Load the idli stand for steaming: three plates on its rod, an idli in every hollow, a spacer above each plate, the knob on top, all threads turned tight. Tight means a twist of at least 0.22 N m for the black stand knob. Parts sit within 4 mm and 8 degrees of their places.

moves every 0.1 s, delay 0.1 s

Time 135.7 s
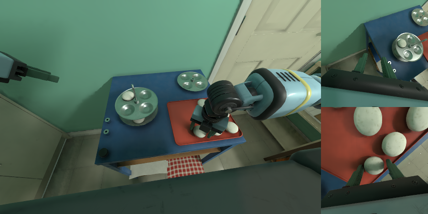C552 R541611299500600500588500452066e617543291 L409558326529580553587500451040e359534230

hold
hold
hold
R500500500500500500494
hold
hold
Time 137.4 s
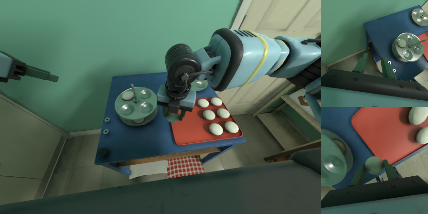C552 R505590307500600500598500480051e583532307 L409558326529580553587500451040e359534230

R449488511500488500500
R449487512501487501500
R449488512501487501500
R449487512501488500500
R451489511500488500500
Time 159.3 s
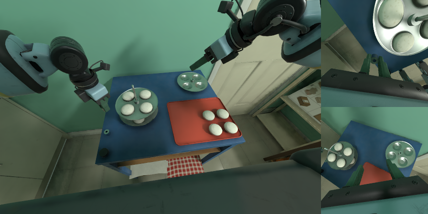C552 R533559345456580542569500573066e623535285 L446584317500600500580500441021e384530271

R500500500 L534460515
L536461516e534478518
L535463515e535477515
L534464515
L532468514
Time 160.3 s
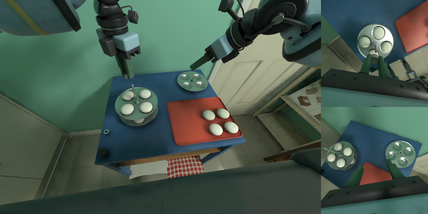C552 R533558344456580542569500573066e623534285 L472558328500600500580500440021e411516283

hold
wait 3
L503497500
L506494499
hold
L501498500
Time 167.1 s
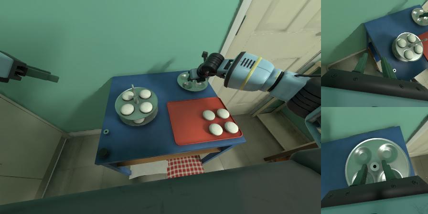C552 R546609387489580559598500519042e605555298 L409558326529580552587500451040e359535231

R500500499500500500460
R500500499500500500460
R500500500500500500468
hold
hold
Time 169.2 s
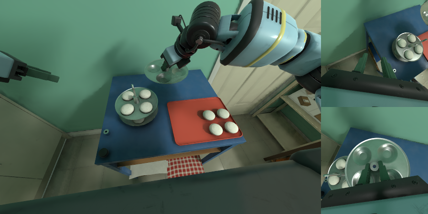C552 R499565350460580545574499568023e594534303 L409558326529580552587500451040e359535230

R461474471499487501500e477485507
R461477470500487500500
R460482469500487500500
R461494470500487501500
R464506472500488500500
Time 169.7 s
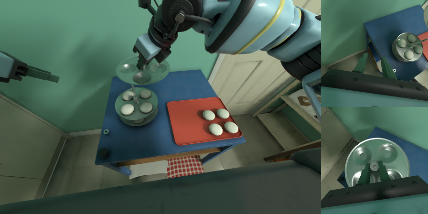C552 R477555333450580533555500584023e581528307 L409558326529580552587500451040e359535231

R476513482500493500500
R489514491500497500500
R497509497
hold
hold
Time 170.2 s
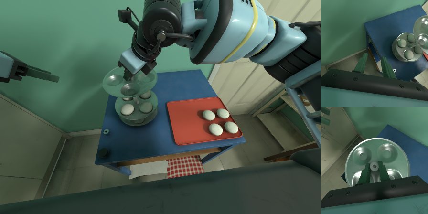C552 R471560328448580529549500587023e576531308 L409558326529580552587500451040e359535231

R501500500
hold
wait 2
R499505500
R499511499
R499513499
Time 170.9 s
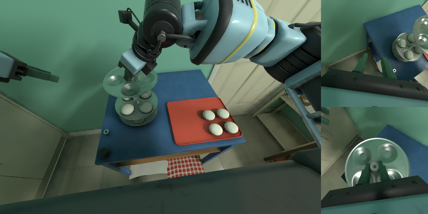C552 R470562328448580529549500587023e576532308 L409558326529580552587500451040e359535230

R500512500
R500511500
R500510499
hold
R500501500
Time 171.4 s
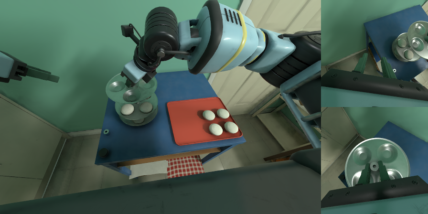C552 R470569327448580529549500587023e576535308 L409558326529580552587500451040e359535230

hold
hold
R500509500
R500518500
R501522500
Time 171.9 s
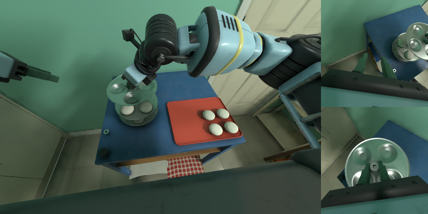C552 R470573328448580529549500587023e576538309 L409558326529580552587500451040e359535231

R501521500
R500516500
R500510500
R500504500
R500502500500500500519
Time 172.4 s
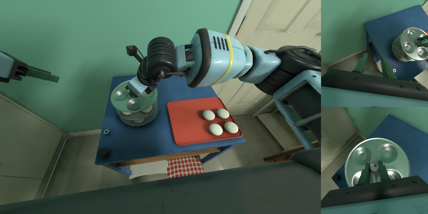C552 R470580328447580530549500587023e577542309 L409558326529580552587500451040e359535231

hold
hold
hold
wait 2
R506490496
R515482492
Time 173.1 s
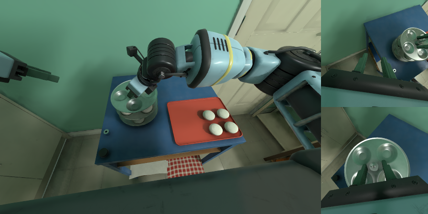C552 R471580327448580529549500587042e578541308 L409558326529580552587500451040e359535230

R529483488498501497500
R541492486496501494524
R547502486495502493500e535491489
R549510486494502491500
R550513486493502490500
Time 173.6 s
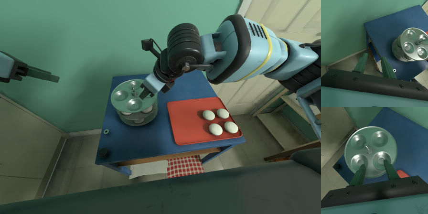C552 R490576321455585526551500586066e594537304 L409559326529580552587500451040e359535231

R550514486493502490500
R551513486493502490500
R551513486493502490500
R550513486493502490500
R550513486493502490500e531498479
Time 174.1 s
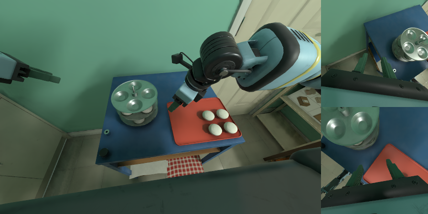C552 R518583314473595517554501584066e612538295 L409559326529580552587500451040e359535231

R551513486493502490500
R551512486494502490500
R550511486494502490500
R549512486493502490500
R545516487493502491500
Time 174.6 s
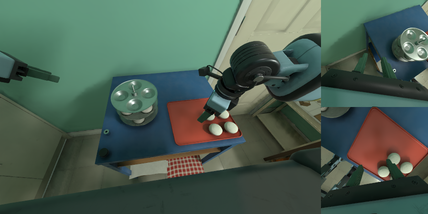C552 R546589306491599506558500582066e627539281 L409558326530580552587500451040e359535231

R537520489495502492500
R522519494
R509516498
R502509499
R500503500
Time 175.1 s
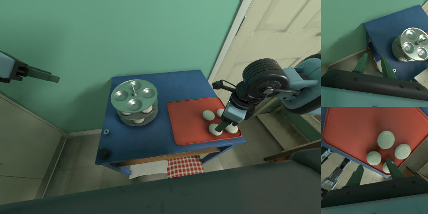C552 R559599303499600500559500581066e632543275 L409558326529580552587500451040e359535231

hold
hold
hold
R499508500
R499517499
R499522499e498505502
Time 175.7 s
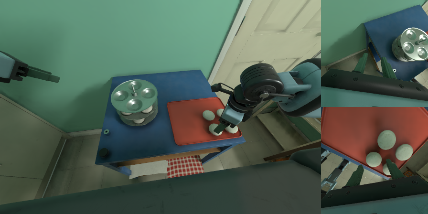C552 R559602303499600501559500581066e632544275 L409558326529580552587500451040e359535231

R499523499e497504503
R499518500500500500500
R500512500
R501506500
hold
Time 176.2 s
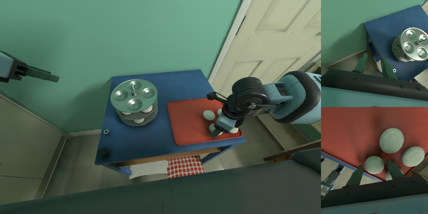C552 R559610302500600500559500581066e631545276 L409558326529580552587500451040e359535230

R500500500
R500500500500500500482
hold
hold
hold
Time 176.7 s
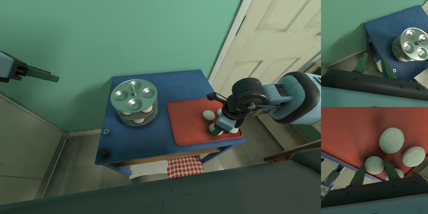C552 R559610302500600500559500581051e631546276 L409558326529580552587500451040e359535231

hold
hold
R499486500500500500497
R496472501
R484465504
R470464507
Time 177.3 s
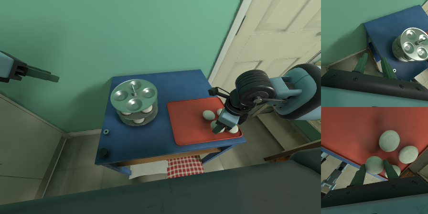C552 R555600303499600501559500581051e629542278 L409558326529580552587500451040e359535231

R459468510
R454473511e460483537
R453475511
R453475511
R453476511
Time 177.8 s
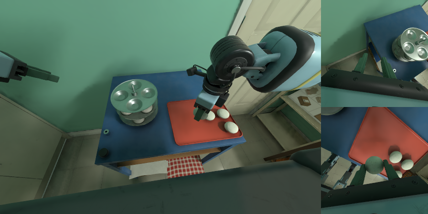C552 R531585308500600500559500581051e608534297 L409558326529580552587500451040e359535231

R453476511
R452475512e453483518
R452475512e453482514
R453476511e454483510
R453476511
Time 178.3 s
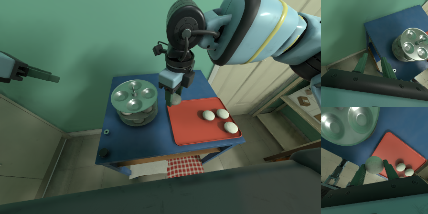C552 R505572314500600500559500581051e582526306 L409558326529580552587500451040e359535231

R453475511
R454475511
R453476511
R453480511
R452493512
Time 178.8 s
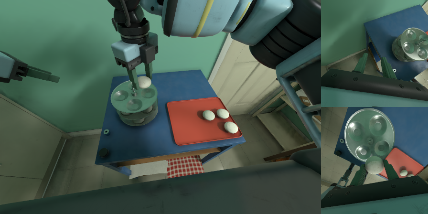C552 R479559320500600500559500581051e553519305 L409558326529580552587500451040e359535231

R452508512
R457523511
R466530509
R480528506
R492521503
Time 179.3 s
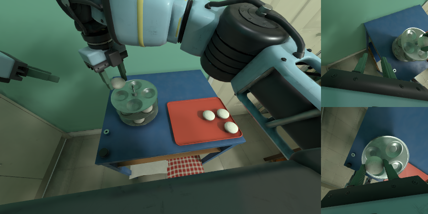C552 R458569324501600500559500581051e531525301 L409558326529580552587500451040e359535231

R499512502
R500504501
hold
hold
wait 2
R500508500
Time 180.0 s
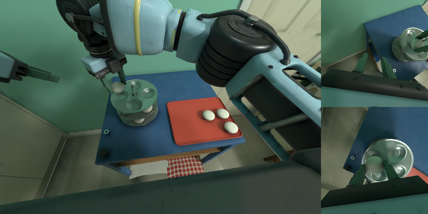C552 R458572325500600500559500581051e531526301 L409558326529580552587500451040e359535231

R499515500
R499519500
R499518501
R500515501
R500510500500500500515
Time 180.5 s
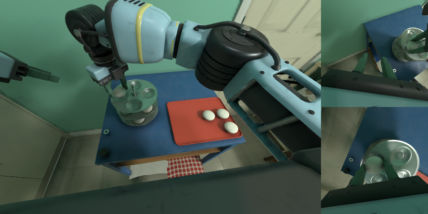C552 R457580325500600500559500581051e531531302 L409558326529580552587500451040e359535231

R500505500
hold
hold
hold
hold
R500487500
